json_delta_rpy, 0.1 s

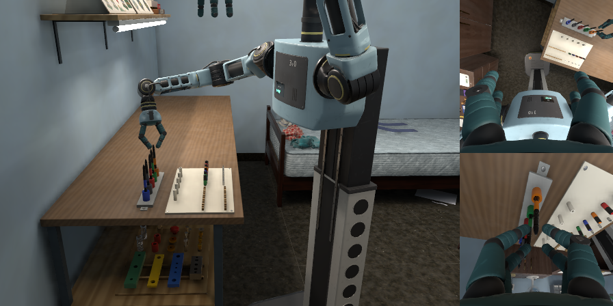R 474 -404 141, -1 41 -91, -100 -1 1, 17, tips 18 -17 131, 19 16 131, -19 17 131, -19 -17 131. L 348 17 620, 0 0 -100, 0 -100 0, 112, tips 19 66 131, 19 -66 131, -19 -66 131, -19 66 131. Base. Camera 634 983 614, -30 -89 -35, -95 32 0

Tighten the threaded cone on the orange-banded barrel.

{"right": {"position": {"x": -2.3, "y": -1.8, "z": 0.1}, "rotation": {"roll": 0.0, "pitch": 0.2, "yaw": 12.1}}}
